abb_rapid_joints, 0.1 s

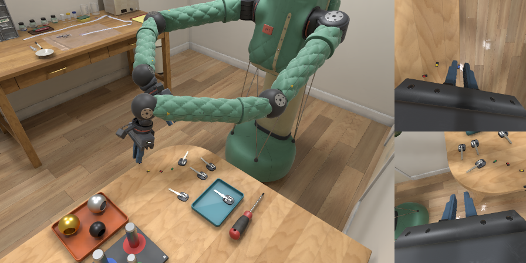R joints 85 30 -90 81 -59 56 -56, 901 24 78, -5 70 -71, 100 7 0, 18. L joints 70 7 -47 49 43 -89 19, 1095 54 33, 25 -5 -97, -17 -99 0, 15. Torso joints 563. Camera 1428 660 726, -55 -52 -65, -70 71 3
T_ROB_R: MoveAbsJ [84.5,30.3,-89.7,80.8,-59.1,56.3,-55.5], vmax, fine, tool0;
T_ROB_R: g_MoveTo 18.0;
T_ROB_L: MoveAbsJ [70.2,6.8,-47.4,48.9,42.7,-88.9,18.6], vmax, fine, tool0;
T_ROB_L: g_MoveTo 15.1;
Set_torso [563.5];

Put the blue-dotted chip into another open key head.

T_ROB_R: MoveAbsJ [84.5,30.2,-89.6,80.7,-59.1,56.3,-55.6], vmax, fine, tool0;
T_ROB_L: MoveAbsJ [69.9,6.7,-47.4,48.6,42.5,-88.4,18.5], vmax, fine, tool0;
